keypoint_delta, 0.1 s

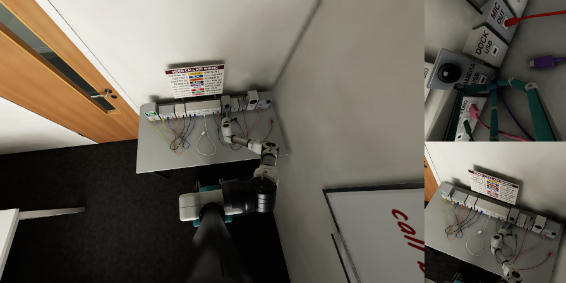R 127 1179 721, 7 58 81, -5 81 -58, 8, tips 0 -4 196, 13 4 199, -12 3 199. Base. Camera 1202, 0 93 36, 100 0 0

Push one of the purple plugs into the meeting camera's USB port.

R503481490493507496494495505t500508497i479491492m520492492 B500500500
